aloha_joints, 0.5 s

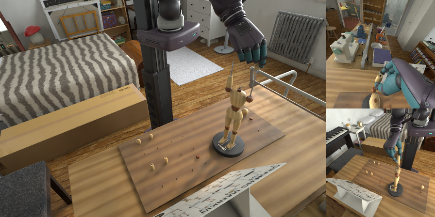R joints 52 30 29 94 -3 18 19, 607 -232 441, 26 31 -91, 76 -65 0, 7, tips 16 31 124, 16 61 125, 7 45 63, -10 43 56, -22 42 51. Torso joints 880. Base. Camera 763 -793 721, -55 53 -64, 74 67 -8
[0.909, 0.523, 0.509, 1.641, -0.052, 0.312, 0.340, 0.08, 0.016, 0.031, 0.124, 0.016, 0.061, 0.125, 0.007, 0.045, 0.063, -0.010, 0.043, 0.056, -0.022, 0.042, 0.051, 0.880, 0.000, 0.000, 0.000]

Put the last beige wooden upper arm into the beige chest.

[0.881, 0.537, 0.480, 1.636, -0.068, 0.315, 0.353, 0.00, 0.017, 0.041, 0.121, 0.017, 0.049, 0.121, 0.007, 0.045, 0.063, -0.010, 0.043, 0.056, -0.022, 0.042, 0.051, 0.880, 0.000, 0.000, 0.000]
